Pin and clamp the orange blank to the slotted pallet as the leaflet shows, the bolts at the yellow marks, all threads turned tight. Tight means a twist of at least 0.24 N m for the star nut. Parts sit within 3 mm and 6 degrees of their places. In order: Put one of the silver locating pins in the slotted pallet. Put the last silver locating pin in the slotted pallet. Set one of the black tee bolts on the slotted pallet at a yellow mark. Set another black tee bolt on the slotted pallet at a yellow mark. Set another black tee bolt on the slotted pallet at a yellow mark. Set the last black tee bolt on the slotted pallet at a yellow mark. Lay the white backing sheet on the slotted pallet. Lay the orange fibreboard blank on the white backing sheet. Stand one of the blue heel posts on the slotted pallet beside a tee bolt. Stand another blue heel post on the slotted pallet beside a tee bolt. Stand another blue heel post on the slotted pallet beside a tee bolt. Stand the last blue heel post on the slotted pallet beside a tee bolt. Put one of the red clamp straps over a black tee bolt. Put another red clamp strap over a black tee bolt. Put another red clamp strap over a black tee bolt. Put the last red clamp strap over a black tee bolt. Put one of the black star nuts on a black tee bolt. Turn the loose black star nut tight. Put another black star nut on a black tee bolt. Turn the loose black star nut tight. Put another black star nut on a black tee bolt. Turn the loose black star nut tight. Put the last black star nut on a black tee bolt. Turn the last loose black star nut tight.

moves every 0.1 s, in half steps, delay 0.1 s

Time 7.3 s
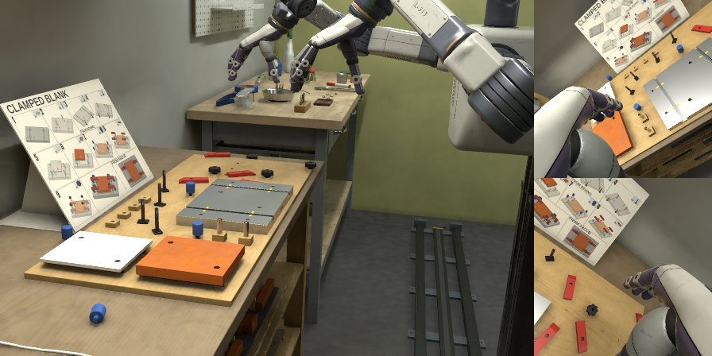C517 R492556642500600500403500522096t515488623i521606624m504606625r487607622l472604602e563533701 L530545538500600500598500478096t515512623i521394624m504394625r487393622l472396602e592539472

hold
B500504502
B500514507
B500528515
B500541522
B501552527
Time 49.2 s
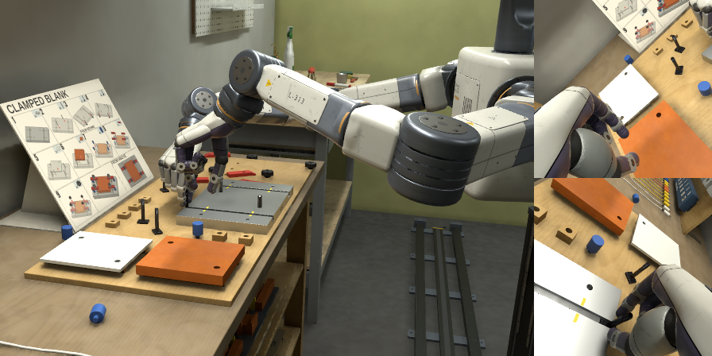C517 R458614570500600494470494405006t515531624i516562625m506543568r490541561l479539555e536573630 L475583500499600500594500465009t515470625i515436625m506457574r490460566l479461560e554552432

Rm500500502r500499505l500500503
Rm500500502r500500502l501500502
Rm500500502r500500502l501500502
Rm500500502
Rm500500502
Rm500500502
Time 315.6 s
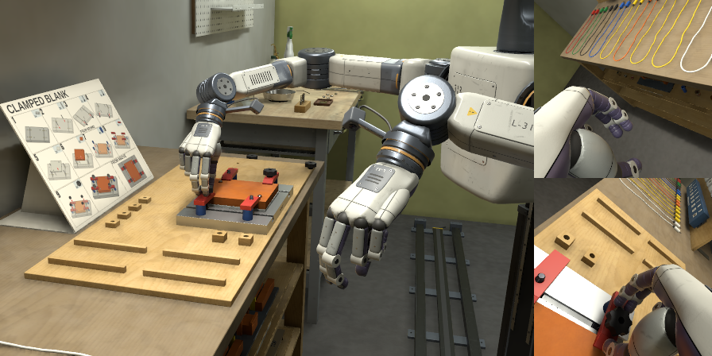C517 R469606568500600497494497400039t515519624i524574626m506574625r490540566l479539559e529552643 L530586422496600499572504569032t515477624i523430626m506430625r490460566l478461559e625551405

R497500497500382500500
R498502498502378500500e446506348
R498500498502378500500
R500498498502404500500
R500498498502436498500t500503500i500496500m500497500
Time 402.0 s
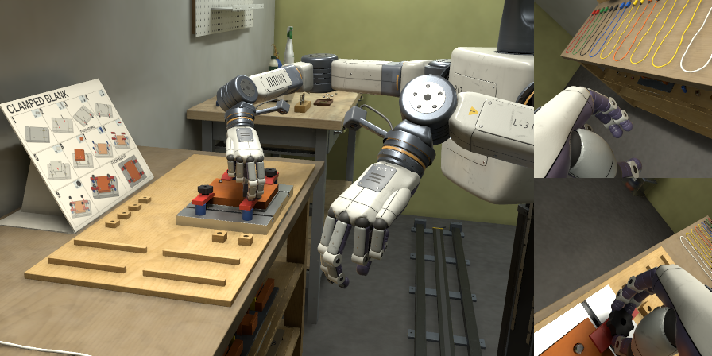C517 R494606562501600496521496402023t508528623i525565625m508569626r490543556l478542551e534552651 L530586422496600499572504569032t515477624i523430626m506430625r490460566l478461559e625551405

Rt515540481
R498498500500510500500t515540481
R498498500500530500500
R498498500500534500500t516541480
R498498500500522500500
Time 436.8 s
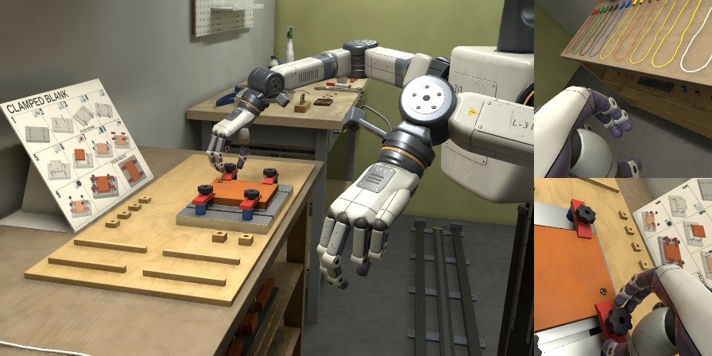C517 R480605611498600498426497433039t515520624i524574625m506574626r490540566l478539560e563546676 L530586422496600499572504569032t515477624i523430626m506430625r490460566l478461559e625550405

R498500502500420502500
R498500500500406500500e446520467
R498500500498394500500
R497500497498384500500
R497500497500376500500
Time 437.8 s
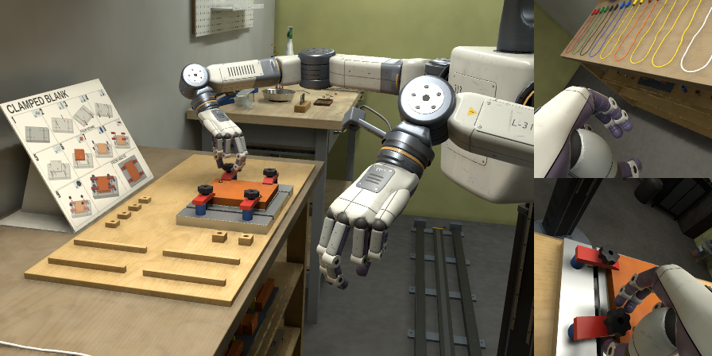C517 R479605610503600497592496461039t515520624i524574625m506574626r490540566l478539560e528548642 L529586422496600499572504569032t515477624i523430626m506430625r490460566l478461559e625550405

R500500498504378501500e469450429
R500496500504404501500
R500498502504438499500t500504500i500495500m500494499
R499500504502470500500i500496500m500496499
R500502502502488500500t501515497i499492499m500492498r500501499l501500498
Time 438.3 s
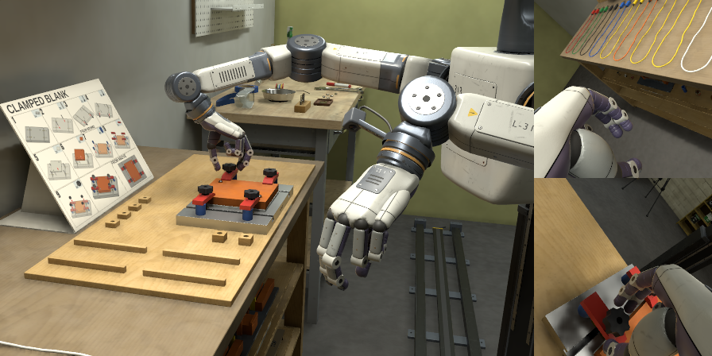C517 R479605610504600500596496528035t515521624i524572625m506572625r490540566l478539560e524542632 L530586422496600499572504569032t515477624i523430626m506430625r490460566l478461559e625550405

R500500502t500504500i500495500m500495500r500500501l501500500
Rt500498501i500499500
Rt501511497i499493498m500495498r500500499l500500499
Rt503530490i498486496m499489495r500500497l500500498
Rt504535486i498485495m499488494
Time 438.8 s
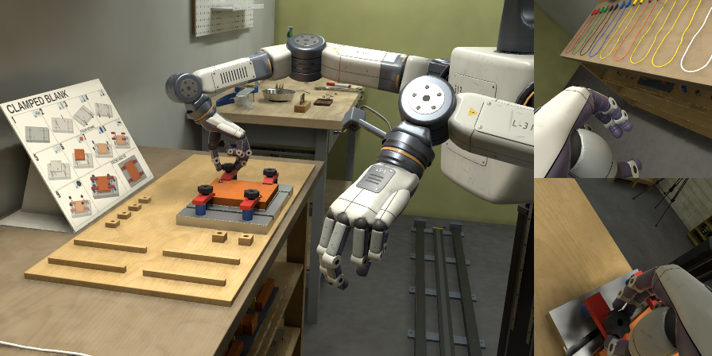C517 R479605610503600501595497531027t515525624i524568625m506567625r490540565l479539559e524542632 L530586422496600499572504569032t515477624i523430626m506430625r490460566l478461559e625550405

Rt503528490i498487496m499489496r500500497l501500497
Rt504529489i498484495m500487495r500500497
Rt504529489i498483495m500486495
Rt504530489r500500497l500500498
Rt504531488m500485494l500500498
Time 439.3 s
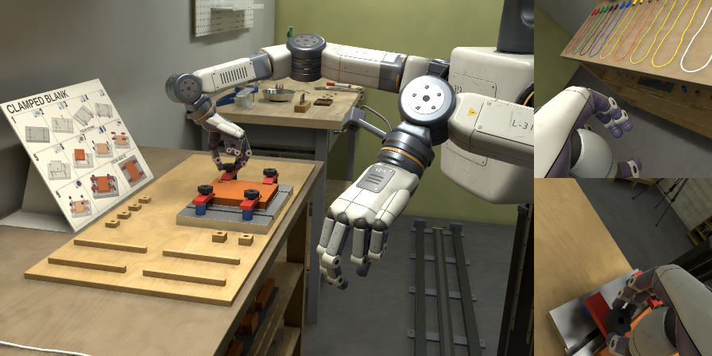C517 R479605610503600501595497531025t515528624i525568625m506567625r490540561l479539555e524541632 L530586422496600499572504569032t515477624i523430626m506430625r490460566l478461559e625550405

Ri497482495r500500497l500501498
Rt504532487m500485494r500501497l500501498
hold
hold
R500500500500548500500i497482494r499501499l500501499e503504507
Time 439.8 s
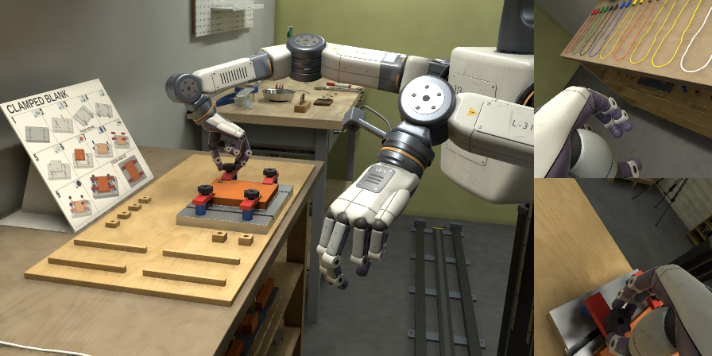C517 R479605610503600501595497531025t515528624i525568626m506567625r491541557l479540552e524542632 L530586422496600499572504569032t515477624i523430626m506430625r490460566l478461559e625550405

R500500502500598500500
R499500504500624500500t505534486m499484493r499501499e518514547
R499500504498626500500i497481493r500502499l500501499
R502500502498626502500i497482494e551504594
R502500502498628502500t505533486
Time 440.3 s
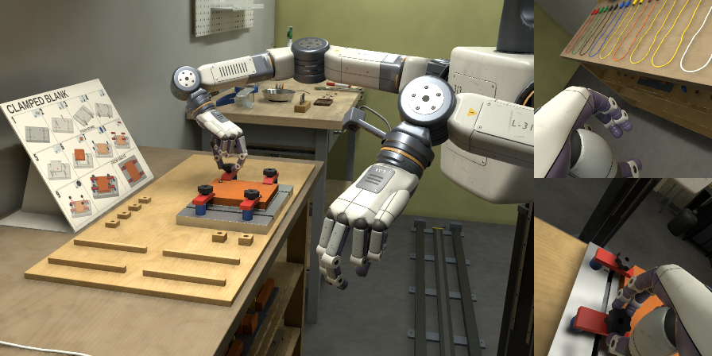C517 R479605611503600499579497439025t514527624i525567625m506567624r490543556l478542551e531544645 L530586422496600499572504569032t515477624i523430626m506430625r490460566l478461559e625550405

R502500502500626500500e582494607
R502500502498626500500
R502500500498624502500e598492594
R502500500500620502500
R502500500498606502500
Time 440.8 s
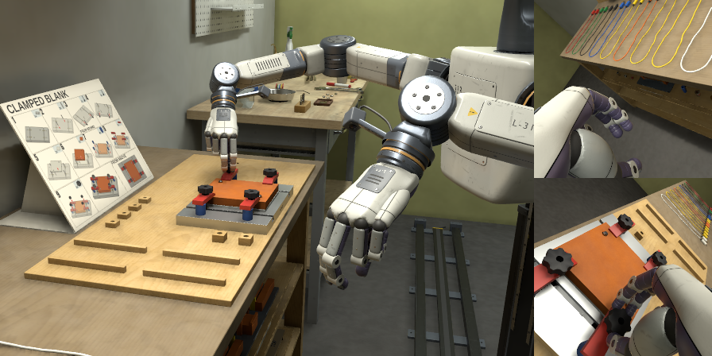C517 R479605611500600498474498404025t514528624i525567625m506567624r490543556l478542551e552543669 L530586422496600499572504569032t515477624i523430626m506430625r490460566l478461559e625550405

R502500500497590503500
R502500500500580502500t506532487m500485494e549494530
R502500498500576502500
R503500497500572500500e524500514
R501500496500570500500e512514509
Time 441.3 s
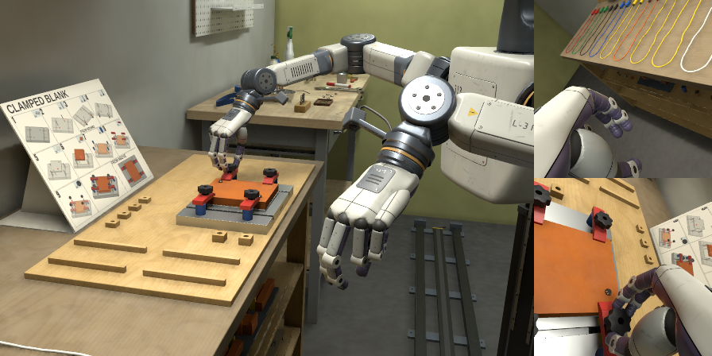C517 R479605611498600498423497437025t515527624i525567625m506567624r490543556l478542551e563542676 L530586422496600499572504569032t515477624i523430626m506430625r490460566l478461559e625550405

R500502498500572500500e500522502
R500500500500578500500
R500500500500584500500
R498500498502590500500t504531487
R498500498502602500500
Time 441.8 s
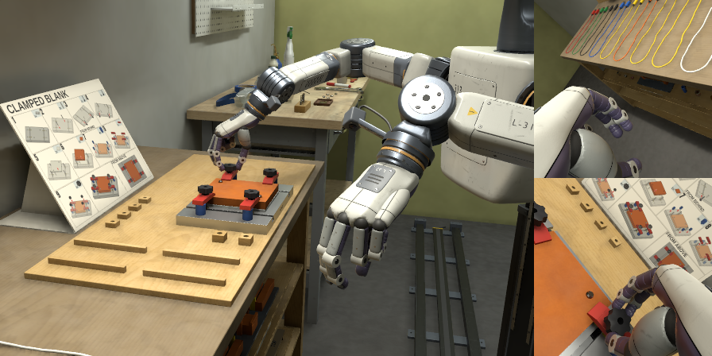C517 R480605611497600499400497501025t516527624i525567625m506567624r490543556l478542551e559544674 L530586422496600499572504569032t515477624i523430626m506430625r490460566l478461559e625550405

R498500498502614500500
R498500498502622500500t504532487e406476419
R498500498502616498500
R498500498502590498500
R500500498502556498500t503523492i497487496m500490496
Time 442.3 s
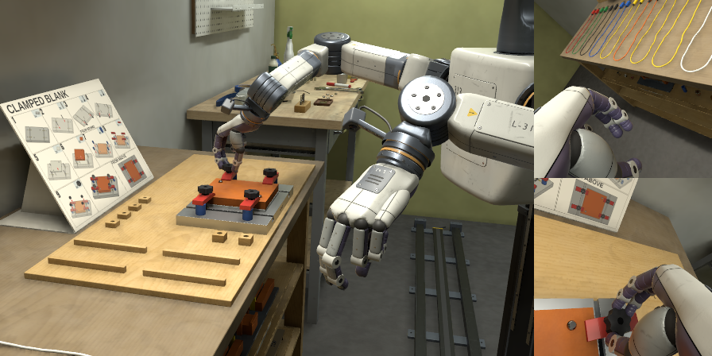C517 R479605610497600502442497581025t515527624i525567625m506567624r490543556l478542551e540541657 L529586422496600499572504569032t515477624i523430626m506430625r490460566l478461559e625551405

R502500500502526498500t501507498i499496499m500497499
Rt500499500i500501500m500501500
R500500500t500497500i501503500m500503500
Rt500494500i500505500m500505500
Rt500493500i500507500m500508500r500499502l500499501
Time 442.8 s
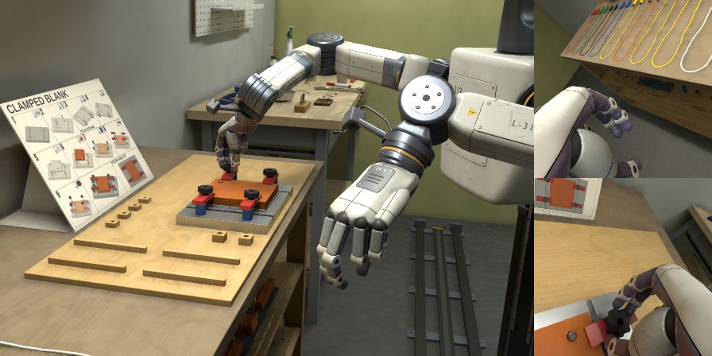C517 R479605610498600503451496587032t515524624i525571625m506570625r490543556l478542551e537541654 L530586422496600499572504569032t515477624i523430626m506430625r490460566l478461559e625551405

Rt500495501i499504500m500505501r500498506l501498505
Rt500498501i499501500m500502501r500498505l500498504
R500500500498490500500t500501500r500497505l501498506
R500500500498446500500r500498503e534494539
R500500502500402500500t500501500r500499503l501500504
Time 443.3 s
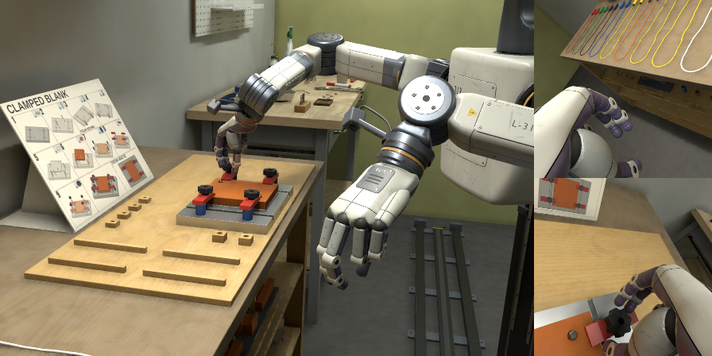C517 R479606610498600502440497580040t515520624i524574625m506574626r490539563l479539557e540541657 L529586422496600499572503569032t515477624i523430626m506430625r490460566l478461559e625551405

R503500503500380500500l500500502
R505500505500378500500r500500502
R502498502500388502500r500501501l500500501
R500498502498398502500r500501501e569516547
R500498500498408502500r500501501
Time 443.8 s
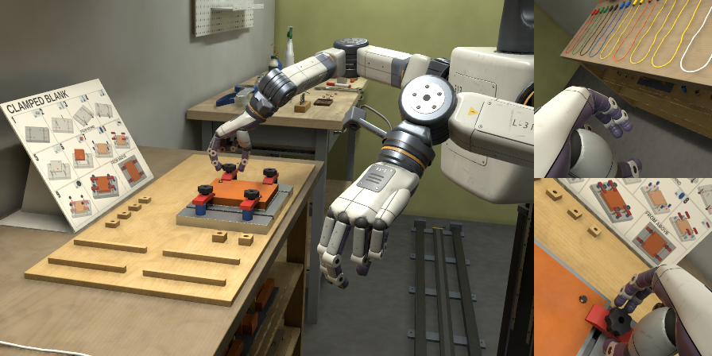C517 R480606610498600501400498493039t515520625i524574625m506574626r490540565l478539560e560545674 L530586422496600499572504569032t515477624i523430626m506430625r490460566l478461559e625550405

R500498502498418502500
R500500502498424502500
R497500503498426500500
R497500503498426500500
R498500502500424502500
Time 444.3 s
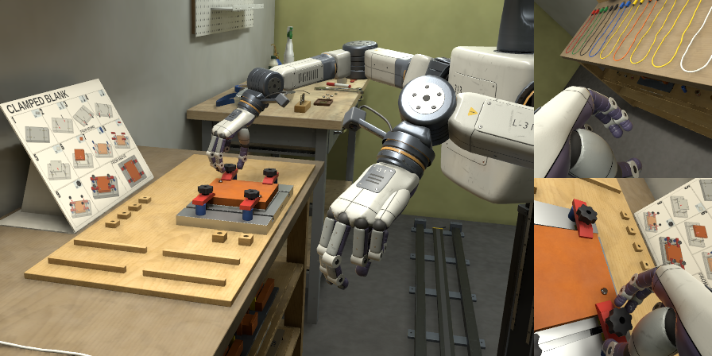C517 R480605611498600498427498432039t515520625i524574625m506574626r490540566l479539560e563546676 L530586422496600499572504569032t515477624i523430626m506430625r490460566l478461559e625550405

R498500500500424502500
R498498500500412500500e453516473
R498500500498400500500
R496502499498388500500
R496500499500378500500
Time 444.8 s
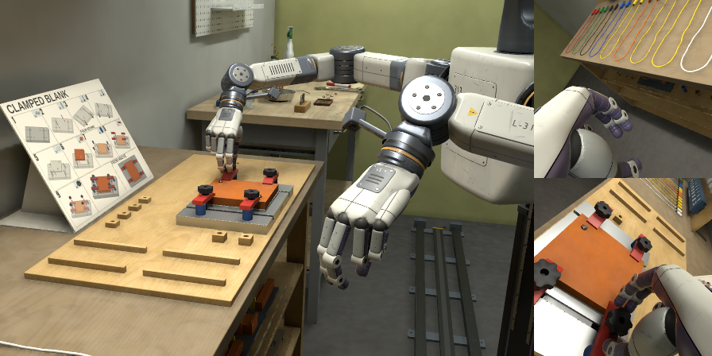C517 R479605611500600497498497400039t515520625i524574625m506574626r490540566l479539560e550550668 L530586422496600499572504569032t515477624i523430626m506430625r490460566l478461559e625551405

R498500498500374500500e405504405
R499500496500372498500e407492393 Le500500500
R498500498502376498500
R498500498504376501500e435490399
R498500498504374501500e451476409
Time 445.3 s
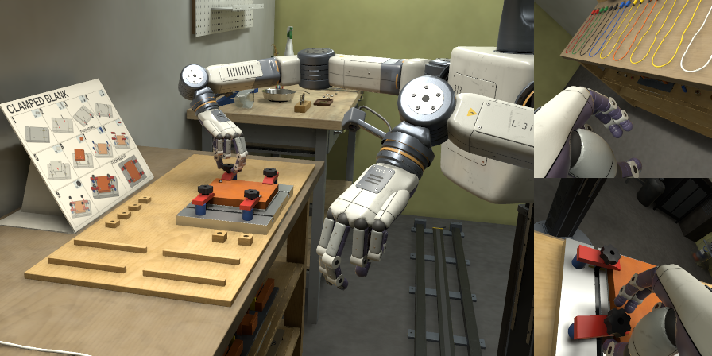C517 R479606610503600497588496452039t515520625i524574625m506574626r490540566l479539560e529549644 L529586422496600499572504569032t515477624i523430626m506430625r490460566l478461559e625551405

R498498498504372501500e466454423
R500496500504394499500e480450444
R500496502504426499500
R499498504504460501500t500510500i500489500m500489500
R499502504502482500500t501511498i500495499m500495498r500500499l500500499
